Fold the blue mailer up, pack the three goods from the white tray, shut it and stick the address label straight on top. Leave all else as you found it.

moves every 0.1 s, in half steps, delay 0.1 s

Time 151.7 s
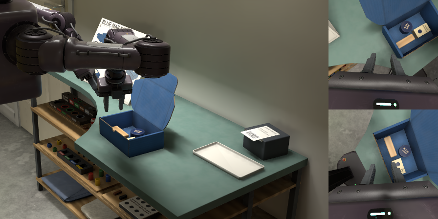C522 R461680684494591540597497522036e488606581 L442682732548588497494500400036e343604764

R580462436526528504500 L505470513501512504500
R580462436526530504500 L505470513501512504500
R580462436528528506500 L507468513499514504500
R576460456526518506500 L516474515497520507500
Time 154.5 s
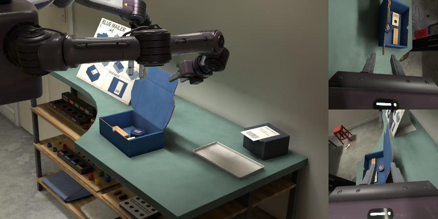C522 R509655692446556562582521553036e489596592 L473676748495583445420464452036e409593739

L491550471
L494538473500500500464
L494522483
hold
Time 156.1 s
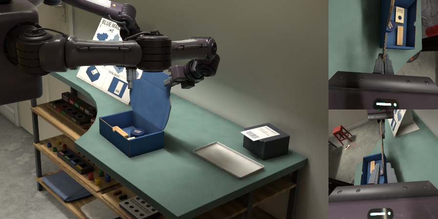C522 R502663700445556562582522553003e489601596 L470684741506588452416478450002e395593751

hold
R498500499503502497500
R493502497510502483500
R490502494521500468500
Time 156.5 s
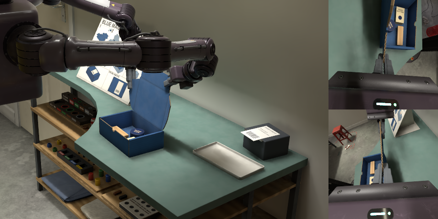C522 R502663700447556563583519553002e489602592 L470684741506588453416478450002e395593751

R486504491534500451500
R481506490543500437500e486516411
R481510490549502427500e479518410
R481512490552502424500 L500500498
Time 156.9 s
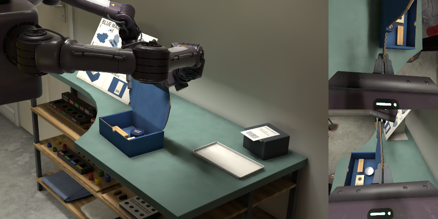C522 R499663698474553581578462550002e486604573 L469684741506588453416479450002e395593751

R482516492550500425500
R484518493550500425500
R487522495550500425500
R487522497550498425500e496554509
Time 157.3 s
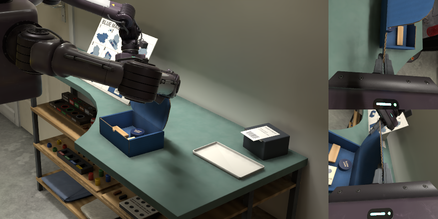C522 R496665696497531595546416529002e480613562 L470684741506588453416479450002e395593751

R489524498549498427500e504558534
R492524500547500430500
R494522501543500437500
R495520503534500445500
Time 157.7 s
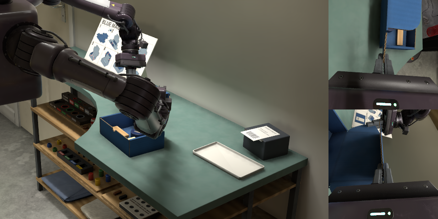C522 R496669695504494600492400494002e480627570 L470684741506588453416479450002e395593751

R497518503528500454500
R497514503522500464500
R495512503512500481500
R494506501502500500500
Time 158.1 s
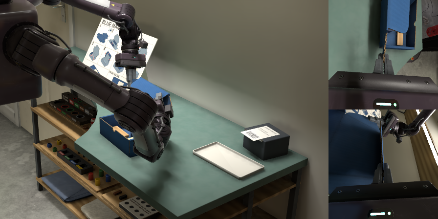C522 R496672696499475597462411476002e479636577 L470684741506588453416479450002e395593751

R494498501482500529500
R492492500464500556500
R490486500454500568500e510424446
R492486500453500570524e507426457
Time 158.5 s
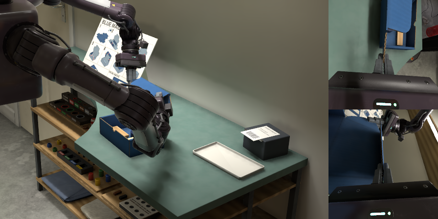C522 R496670696504492600488401492002e480624568 L470684741506588452416478450002e395593751

R494484501456498566500e503438470
R497486503462498558500e503454485
R497492503477498534500e503476497
R499496502494500512500e505490505
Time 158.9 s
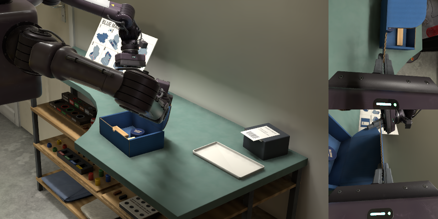C522 R495667696500523597534408522013e480614563 L470684741506588452416478450002e395593751

hold
hold
R498496499
hold
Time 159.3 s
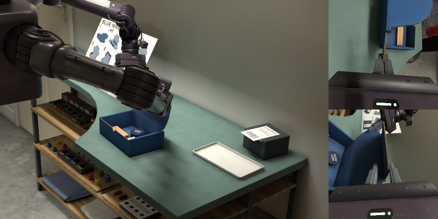C522 R495667696500524597536409522026e481613563 L470684741506588452416478450002e395593751

hold
hold
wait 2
R496496499
hold
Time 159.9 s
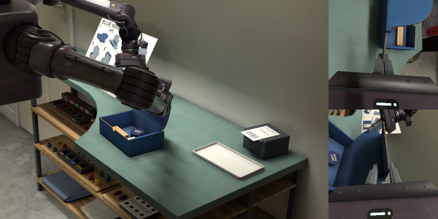C522 R495666696500523597535409522026e481613563 L470684741506588452416478450002e395593751

hold
R498498499
hold
R499496494499498502510
R503480469486498520500
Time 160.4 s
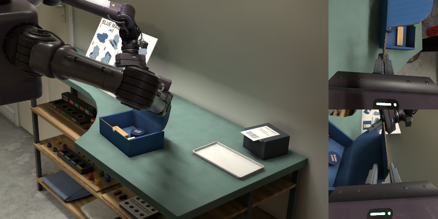C522 R495666696500524597536409522026e480613562 L470684741506588452416478450002e395593751

R511464440471502542500
R516468437459512553500
R517484451453524554500
R517502465445536554500
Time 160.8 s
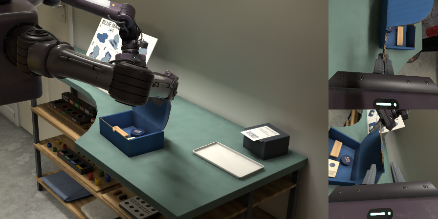C522 R498661685495544590563432537036e476605554 L470684741506588452416478450002e395593751

R516516474436544554500
R517520478434548552500e537458573
R517520478434548552500
R517520478436546550500
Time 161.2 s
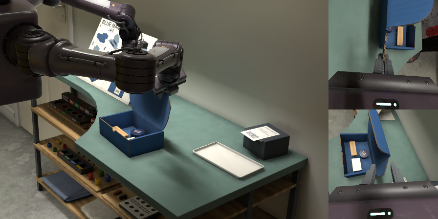C522 R502664678495577564593481530036e483597566 L470684741506588452416478450002e395593751

R512524481439544547496
R501544496456532533500
R491566512477518516486
R486568518489506507500
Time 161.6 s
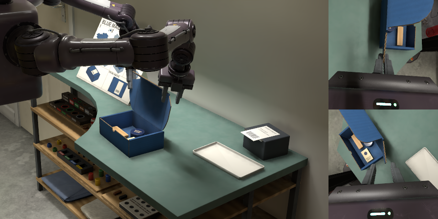C522 R504672676483592535598517504025e488596584 L470684741506587452416478450002e395593751

R488552517496502501478 L498498499502500500500
R492530510
hold
hold
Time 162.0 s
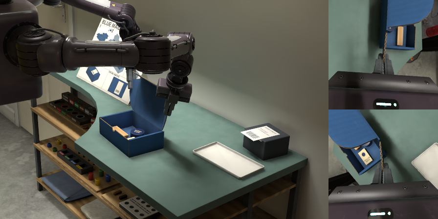C522 R502681679482593533598518502002e488599588 L470684741506588452416478450002e395593751

hold
hold
R499502504498510499500e502496510 L498498499502482501500
R500502508497524497500 L498496499507462504500
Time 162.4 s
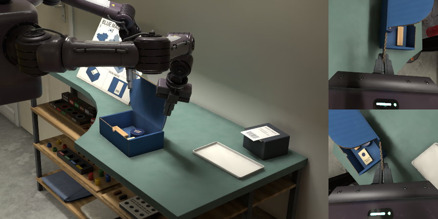C522 R503681680484593533598518496002e488599588 L470683741509589455422478442002e393593752

R500502516496540491500 L499496494513442503500
R500502518497550486500 L500496492516428500500
R500502518501544485500 L502494489516432496500
R499502515504534489500 L504496489513444495500
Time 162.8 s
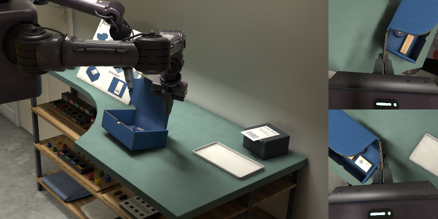C522 R503681683501594534594510468002e489600588 L470683740526592472454486412002e379596760

R498504511502532489500 L505498487511452493500e479504507
R498504511504534489500e502502516 L507500486511452493500e492498502
R497508515509542484500e501506522 L510504481515436486500e499514502
R496512519513552476500e501512531 L513508476518420479500e512522497
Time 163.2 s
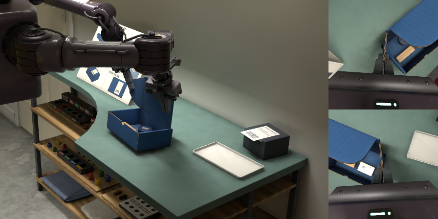C522 R503682687525591534579501439002e489601590 L472683736542591500502499400002e376597761

R492516518517554476500e501520539 L513512475516418474500e537526490
R494518518519550477500e500526545 L515514476514424470500e559528480
R497516515520540481500e497524542 L516514482510440473500e558528476
R498516509518528481500 L513514487507458476500e546526479
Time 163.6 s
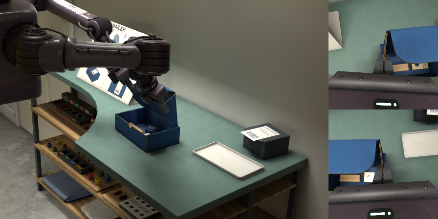C522 R502685690549580533556500417002e489605598 L475685732551581530548502412002e385603758

R499520506521514475500 L507520494514478470500e522526489
R497528503525504466500 L501526498522494462500e497528503
R496530499526500461500 L497530497526500461500e503514497
R493532497524500464500 L495530495524500464500
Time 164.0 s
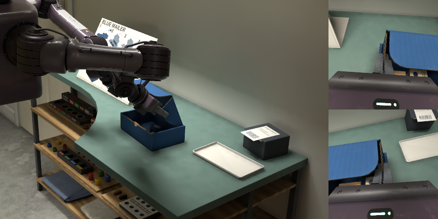C522 R502690691569559543551502414002e489608600 L476690731567559545557499418002e387608756

R497524497518500471500 L493524497518502471500
R499516496510500481500 L496516501512502483500e549478472
R499510496507500486500e492498537 L496512499509502488500e535494475
R497510495507500486500 L491516496508502490500e553486461
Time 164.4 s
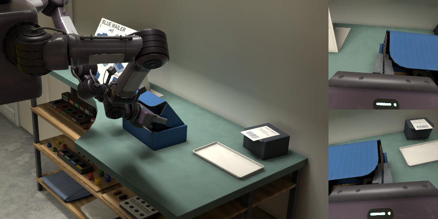C522 R501694691577541549552503415002e487603613 L475695731576541551556499417002e398603750

R497510495506500488520 L491514496508502490500e570478439
R497506495504500491500 L493508497504500493500e556488450
R499502496 L495502497501500498500
hold
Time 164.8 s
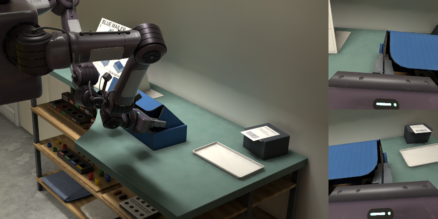C522 R501696690579534551553502415006e485602620 L475696731578534552555499417002e408600740

hold
hold
hold
hold
R478492483489502515500
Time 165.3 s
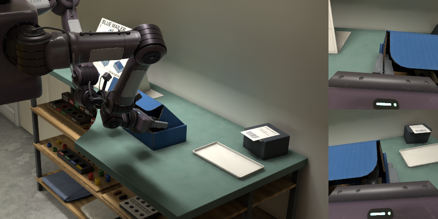C522 R501696690580534550553502415022e485603619 L474696731578534552555500417002e408600741

R456482469481502531500e529534376
R465472455475486534518e521510351 L500500498
R488468441470458531500e504456339
R498462447465440525500e488438351
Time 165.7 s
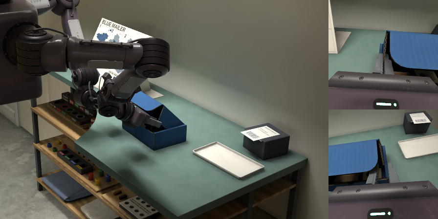C522 R494692683566557548559500419022e489602588 L474696731578534552555500417002e408600740

R499458467458434514500e481464391
R503456485451436503500e488466456
R505456495445438494500
R505454505442438491500
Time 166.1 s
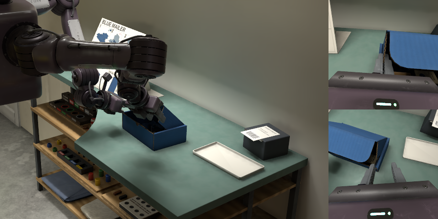C522 R495683676537579550589486457040e486592576 L474696731578534552555500417002e408600740

R503456512440440489500
R496464526445440492500e496434608
R483478551451440499500
R474490574456440506500
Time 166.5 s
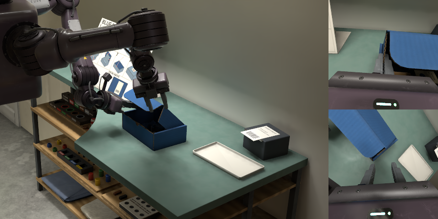C522 R495675680523593527596474510040e485580597 L474696731578534552555500417002e408600740

R466498584459440509500
R462502585465452510500
R457508582478474509500
R463512562489490507500e461514587
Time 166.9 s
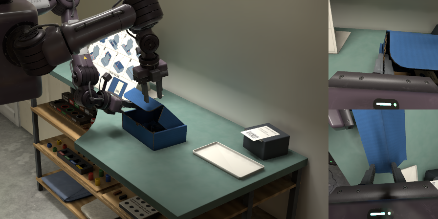C522 R489675698508599506585490552040e478579627 L474696731578534552555499417002e408600740

R480506529
hold
hold
hold
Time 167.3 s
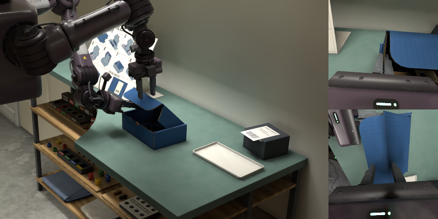C522 R485676704506600503584493554040e475579632 L474696731579534552555500417002e408600740

hold
R498506499
R500514498500498500500
R501514498
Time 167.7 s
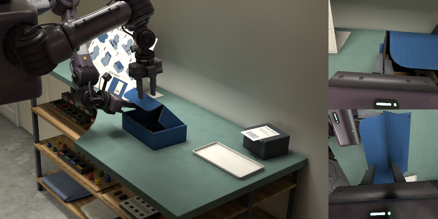C522 R485677704506600504584493554040e475580632 L474696731579534552555499417002e408600740

R502508500 L498500500500500500522
R500504500
hold
hold
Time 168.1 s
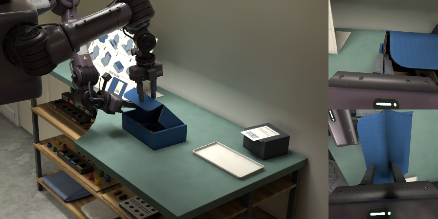C522 R486679704506600504584493554040e475581633 L474696731579534552555500417002e408600740

hold
hold
L495494495497500503526
L468486485485502522500e451480546
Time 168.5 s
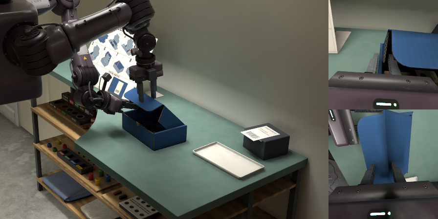C522 R486679705506600503584493554040e475581633 L474696731578535552555499417031e407600741

L442474481475504541500e399474579
L440468508473516545500e380446577
L453474536480532546520e374430558
L479484536494552545500e383460543
